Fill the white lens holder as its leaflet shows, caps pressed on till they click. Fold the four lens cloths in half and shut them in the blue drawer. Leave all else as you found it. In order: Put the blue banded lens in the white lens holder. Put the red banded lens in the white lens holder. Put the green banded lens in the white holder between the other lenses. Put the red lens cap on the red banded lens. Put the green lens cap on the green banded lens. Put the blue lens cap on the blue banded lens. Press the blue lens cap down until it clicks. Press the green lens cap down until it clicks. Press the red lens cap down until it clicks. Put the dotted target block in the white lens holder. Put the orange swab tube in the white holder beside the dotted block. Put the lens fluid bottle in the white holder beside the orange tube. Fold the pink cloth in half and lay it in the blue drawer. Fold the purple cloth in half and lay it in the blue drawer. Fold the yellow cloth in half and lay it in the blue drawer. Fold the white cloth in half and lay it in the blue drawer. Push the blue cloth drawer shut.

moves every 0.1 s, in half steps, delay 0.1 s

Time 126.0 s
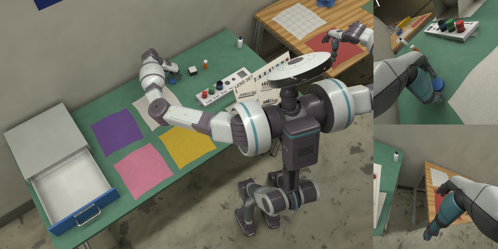C558 R688863598500600500487500599119t521486652i530630654m506630655e766792485 L459930605500600500403500475037t521481653i522403655m509446593e453862497

L500500500
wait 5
Lt501496500i500502500
Lt500493500i500505500
hold
Lt500495500i500505500
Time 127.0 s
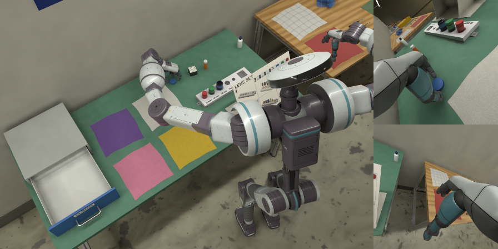C558 R688864598500600500487500599119t521486652i530630654m506630655e766792485 L459930605500600500403500475031t521477653i522406655m509446593e453862497

Lt500496500i500506500
Li501506500
Lt500497500i501506500
Lt500496500i501506500
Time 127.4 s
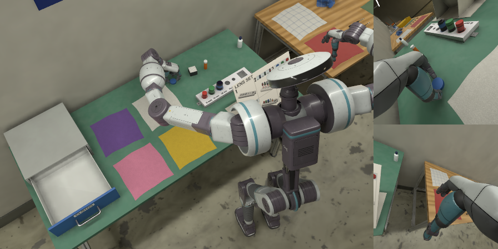C558 R688864598500600500487500599119t521486652i530630654m506630655e766792485 L459930605500600500403500475024t521473653i522411655m509446593e453862497

Lt500499500i500503500
Lt501495499i501506499m500500498
Lt501494498i501507498m500501496
hold
Lt501493499i501507499m500500496
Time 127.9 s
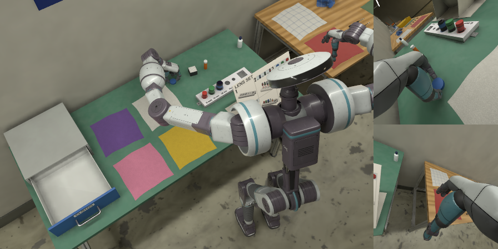C558 R688864598500600500487500599119t521486652i530630654m506630655e766792485 L459930605500600500403500475022t521472653i523413655m509446591e453862497

Lt500495500i500504500m500500496
Lm500500496
Lm500499497
hold
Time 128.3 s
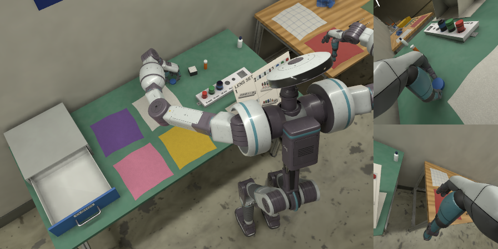C558 R688863598500600500487500599119t521486652i530630654m506630655e766792485 L459930605500600500403500475022t521472653i522413655m509446586e453862497

hold
L500496500
L500492500
L500488500
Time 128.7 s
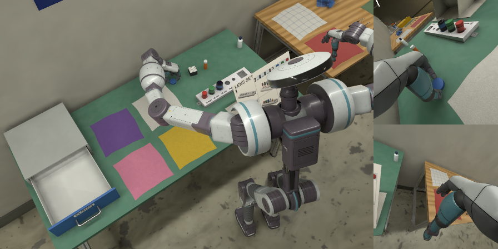C558 R688864598500600500487500599119t521486652i530630654m506630655e766792485 L459930605500600500403500475022t521472653i522413655m509445584e453862496

L501488498
hold
L500498500501500498500
L500500500
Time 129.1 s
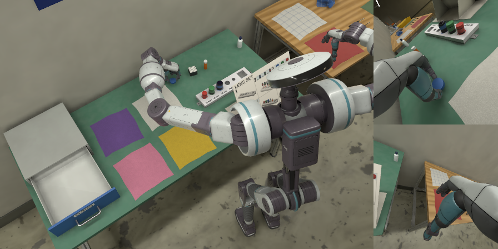C558 R688863598500600500487500599119t521486652i530630654m506630655e766792485 L459928605500600500403500475022t521472653i522413655m509445584e453861496

hold
hold
L504494498
L510486495
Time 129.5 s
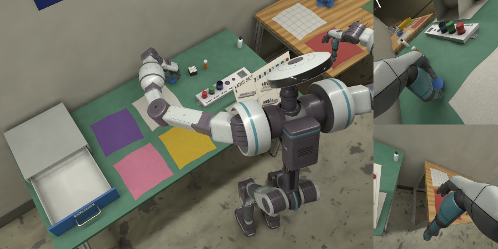C558 R688864598500600500487500599119t521486652i530630654m506630655e766792485 L459928605500600500403500475022t521472653i522413655m509445584e453861496

L521472490500502500500
L531462484500504500500
L541456481500504500500
L546458479500504500500
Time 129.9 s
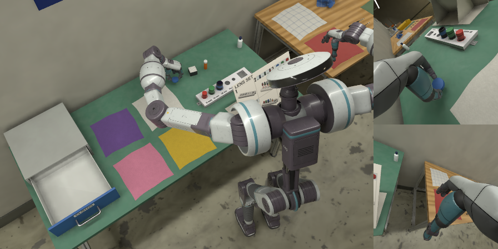C558 R688864598500600500487500599119t521486652i530630654m506630655e766792485 L464921603500600500403500477022t521472653i522413655m509445584e450860493

L554464482500506500500t501494499i501506499
L558472483498508499500i501507499m500500499
L562476485498510499500t501493499m500500498e494494494
L565478487498508499500
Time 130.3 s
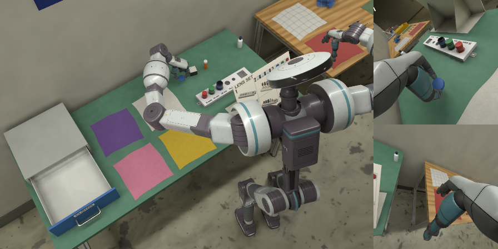C558 R688864598500600500487500599119t521486652i530630654m506630655e766792485 L476914599499600500402499481022t521472653i522414655m509445584e448859488

L570478487500508500500m500500498
L571480488501508498500
L573482489499508497500t501495499i501504499m499500500
L575484490498508499500m500500502
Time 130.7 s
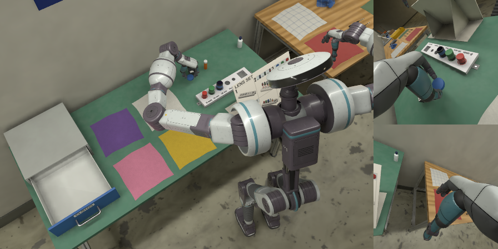C558 R688863598500600500487500599119t521486652i530630654m506630655e766792485 L490910596499600501401499487022t521472653i522414655m509445582e448859488

L576488489498510499500i500504499m500500503e509502513
L574490488500510500500e507502511
L571494486501508498500e508506510
L572498484499506497500e511510509
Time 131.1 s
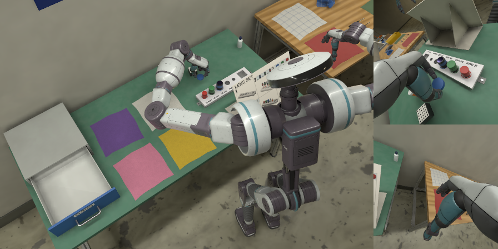C558 R688864598500600500487500599119t521486652i530630654m506630655e766792485 L506907594499600500400499493022t522472653i522413655m509445584e449860490

L573498482498506499500
L577502480500506500500
L575504479500506500500
L569504480501506498500
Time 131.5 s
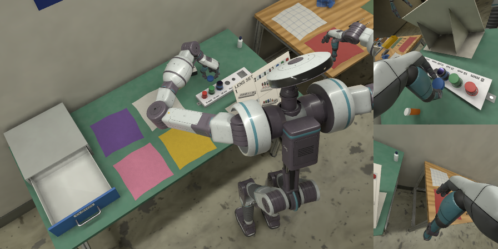C558 R688864598500600500487500599119t521486652i530630654m506630655e766791485 L521907590499600500400499498022t522472653i522413655m509445584e452862493

L558508483
L545512486498502499500
L527514491498502499500
L513516494
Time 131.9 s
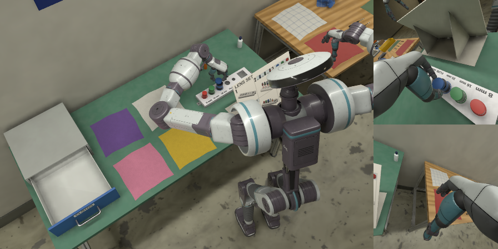C558 R688864598500600500487500599119t521486652i530630654m506630655e766791485 L533909587499600500400499500022t522472653i522413655m509445584e454865494

hold
L501504498
hold
hold
hold
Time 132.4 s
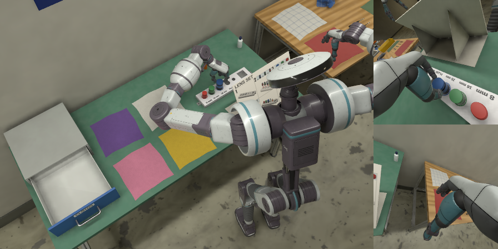C558 R688864598500600500487500599119t521486652i530630654m506630655e766791485 L534911586500600500400500501022t522472653i522413655m509445584e455867494

L502500501
L502502501
hold
L500502500
L500502500t500496499i501505499m500500501
L500504500
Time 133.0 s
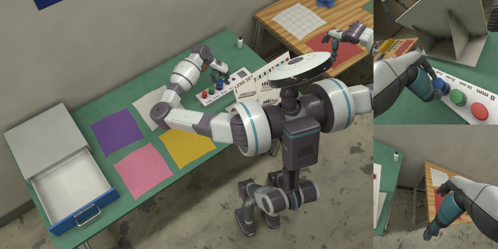C558 R688864598500600500487500599119t521486652i530630654m506630655e766791485 L534911586500600500400500501022t522472653i522413655m509445584e455867494

hold
L500504500
hold
L500504500
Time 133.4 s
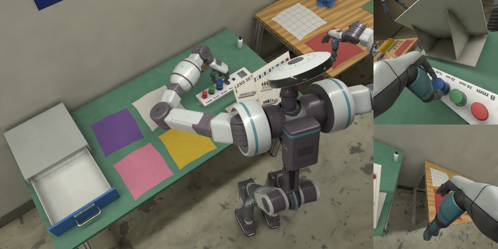C558 R688864598500600500487500599119t521486652i530630654m506630655e766791485 L534912586500600500400500501022t522472653i523414655m509445585e455867494

hold
L500504500
L500504500
L500506500
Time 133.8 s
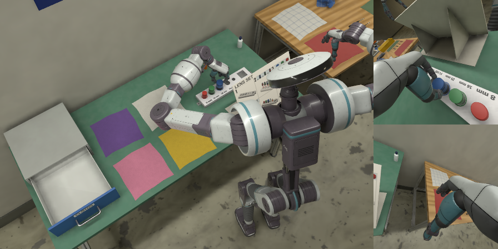C558 R688864598500600500487500599119t521486652i530630654m506630655e766791485 L534913586500600500400500501022t522472653i523414655m509445585e455867494

L500506500
L500506500e496496500
L500500500t500494499e500500500
L500498500m500500499
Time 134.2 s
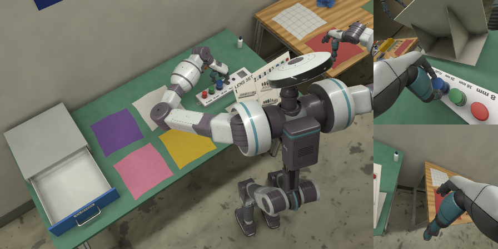C558 R688864598500600500487500599119t521486652i530630654m506630655e766792485 L534913586500600500400500501023t521472653i523414655m509445585e455867494

hold
hold
hold
hold
Lt500497500i500503500
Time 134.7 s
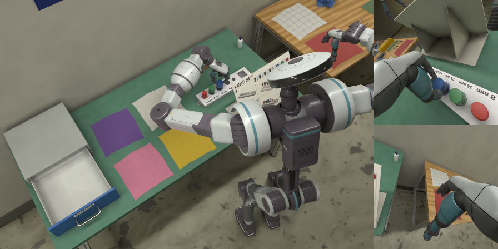C558 R688864598500600500487500599119t521486652i530630654m506630655e766791485 L534913586500600500400500501022t521472653i523414655m509445584e455868494

Lt500499500i500501500
Lt500501500i500499500
hold
Lt500501500i500499500
Lt500501500i500499500
Lt500505500i499495500
Lt500506500i499494500m500500504
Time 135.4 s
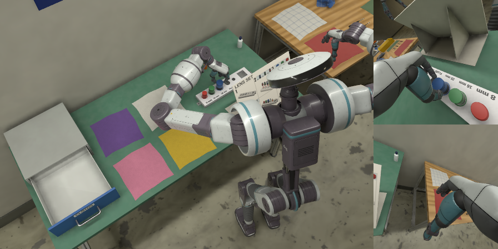C558 R688864598500600500487500599119t521486652i530630654m506630655e766791485 L534913586500600500400500501025t521474653i522411655m509445584e455868494

Lt500504500m500500506
Lm500500507
hold
hold
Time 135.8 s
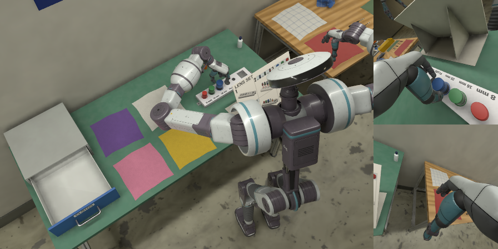C558 R688864598500600500487500599119t521486652i530630654m506630655e766791485 L534913586500600500400500501033t521479653i522406655m509446591e455868494

L500496500m500500501
L500486500
L500476500499500497500
L499470502498500492500m500500501
L496472502497500486500
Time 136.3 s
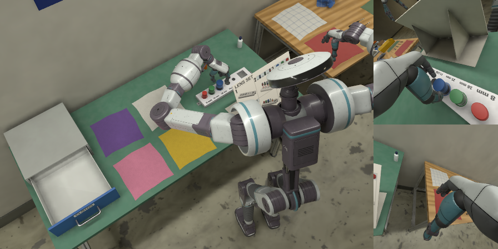C558 R688864598500600500487500599119t521486652i530630654m506630655e766791485 L534910586501600500400501501033t521479653i522406655m509446592e455867494

L493476503495502478500
L491482504491502473500
L491488506490502470500
L494492506491502473500
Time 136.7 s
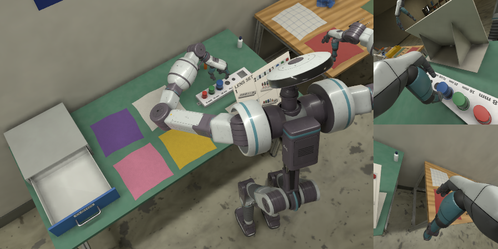C558 R688864598500600500487500599119t521486652i530630654m506630655e766791485 L533905587515599496401515501033t521479653i522406655m509446593e455868493

L495498504493500481500
L496498502495500490500
hold
hold
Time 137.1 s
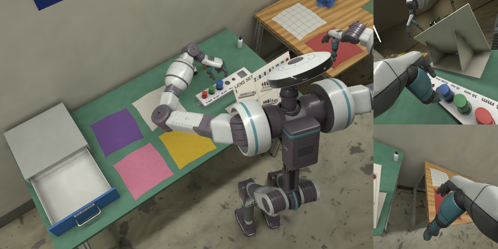C558 R688864598500600500487500599119t521486652i530630654m506630655e766791485 L533904588529595491404529501033t521479653i522406655m509446593e457871493

hold
Lt504498501i500497500
Lt532484499i500477498m499499516
Lt559457486i504449489m497471551
Lt562432464i510433475m496409557
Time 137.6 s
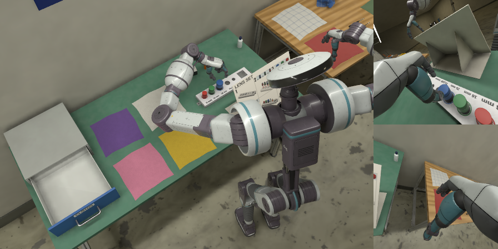C558 R688864598500600500487500599119t521486652i530630654m506630655e766791485 L533904587529595491404529501032t529476654i521400655m509446596e457871493

Lt532420447i514443469m498373518
Lt494431450i511470479m501399486
Lt483458469i507489490
Lt491485488i502498498m501487489
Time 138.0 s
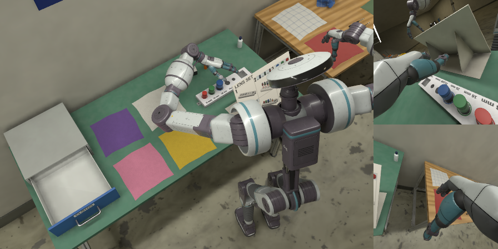C558 R688864598500600500487500599119t521486652i530630654m506630655e766791485 L533904587529595491404529501043t589391604i534328626m505327641e457871493

Lt495505505i494522518m499516511
L500502500501500498500t492524515i489561534m499578522
Lt480541516i490598529m501621488
L500500500t466553505i495586512m503604447
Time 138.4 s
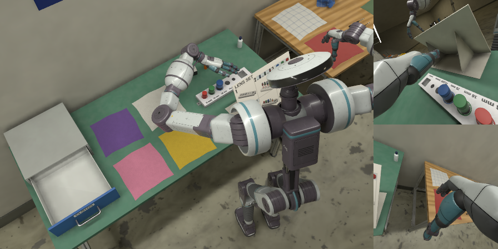C558 R688864598500600500487500599119t521486652i530630654m506630655e766791485 L533904587529595491404529501017t574382601i530349643m505342648e457871493

Lt465548494m504552441
Lt474530493
Lt486515494i500506499m500501491
Lt495503497i501504499
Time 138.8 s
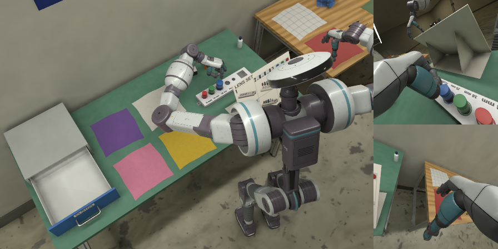C558 R688864598500600500487500599119t521486652i530630654m506630655e766791485 L533904587530595491405530501000t537440604i525433655m508446595e457872493

L497504501t497503498i501506499
L491510499499500502500
L487514499t498502499
L488518500
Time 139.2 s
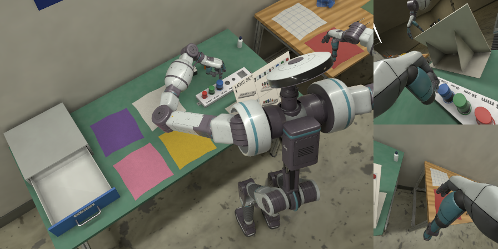C558 R688864598500600500487500599119t521486652i530630654m506630655e766791485 L532905587529595491404529501000t530445600i526438654m508445593e457872493

L493520500
L497520501
L500516500
hold
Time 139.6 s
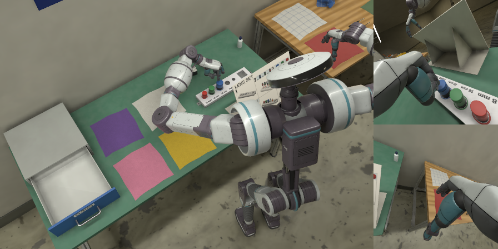C558 R688864598500600500487500599119t521486652i530630654m506630655e766791485 L530909587529595491404529501000t530446600i526440654m508445593e457873492

hold
L500500500
hold
hold
L500502500
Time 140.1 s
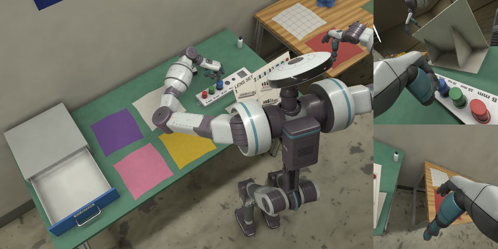C558 R688864598500600500487500599119t521486652i530630654m506630655e766791485 L530910587529595491404529501000t530446600i526440654m508445593e457873492

hold
L500502500
L500502500
L500504500
L500504500
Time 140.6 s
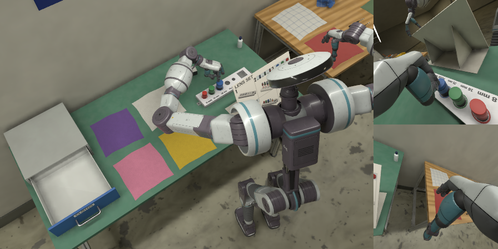C558 R688864598500600500487500599119t521486652i530630654m506630655e766791485 L530910587529595491404529501000t530446600i526440654m508445593e457873492

L500504500e497494501
hold
L500502500
L500504500
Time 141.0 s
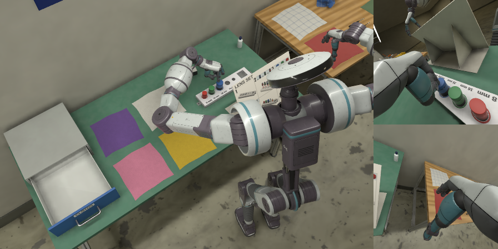C558 R688863598500600500487500599119t521486652i530630654m506630655e766791485 L530911587529595491404529501000t530446600i526440654m508445593e457873492

hold
L500504500
hold
L500506500
hold
L500508500
hold
L500510500
L500512500
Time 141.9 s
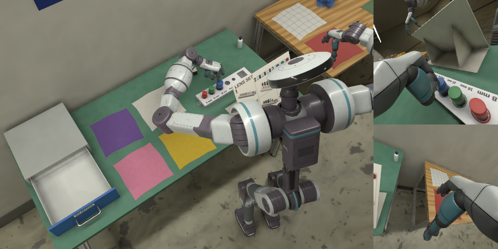C558 R688863598500600500487500599119t521486652i530630654m506630655e766791485 L531911587529595491404529501000t530446600i526440654m508445593e457873492

Li500501500
L500512500
L499514502
hold
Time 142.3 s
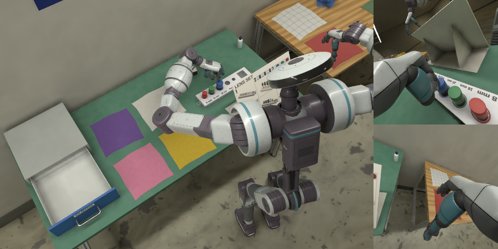C558 R688863598500600500487500599119t521486652i530630654m506630655e766791485 L531911587529595491404530501000t529446600i526440654m508445593e457873492

L500516500
L500518500
hold
L497520501i500502499
hold
L499502502500500500500i500503499
Li500501500
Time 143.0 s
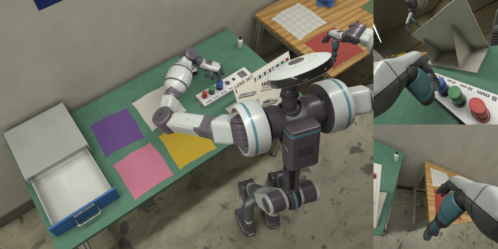C558 R688863597500600500487500599119t521486652i530630654m506630655e766791485 L530911587530595491405530501000t529445600i526439654m508445593e458873492

Li500501500
R500500500
Li500501500
hold
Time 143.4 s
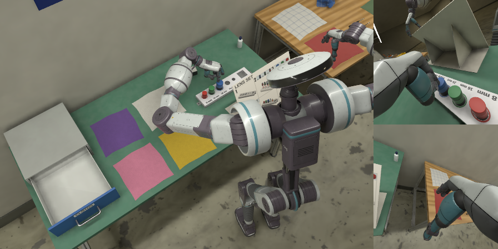C558 R688864598500600500487500599119t521486652i530630654m506630655e766791485 L530911587530595491405530501000t529445600i526440654m508445593e458874492

hold
L500498500501500503500
L501492498
L496488495
L491488492
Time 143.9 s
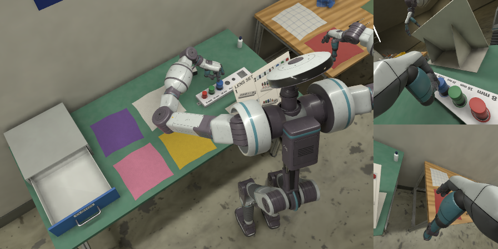C558 R688864598500600500487500599119t521486652i530630654m506630655e766791485 L530911587529595491404529501000t529446600i526441654m508445593e457873492

L482492487502500501500
L475498480
L469502474
L468502472
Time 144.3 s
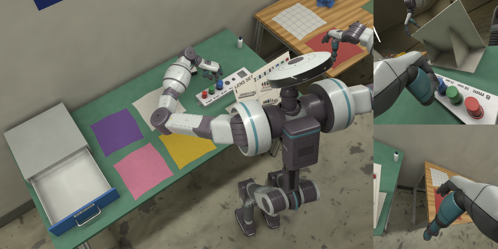C558 R688864598500600500487500599119t521486652i530630654m506630655e766791485 L527909585528596492404528501000t529446600i526441654m508445593e455872489

L470504476
L473510483
L481514488
L488514493
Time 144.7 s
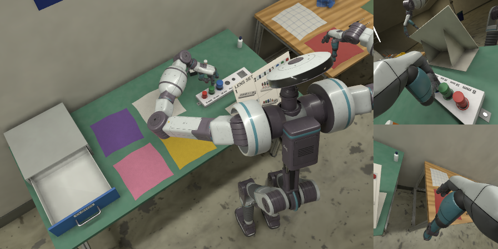C558 R688864598500600500487500599119t521486652i530630654m506630655e766791485 L521910580528596492404528501000t529446600i526441654m508445593e452871483

L494510498
L497504501
L500500500
hold
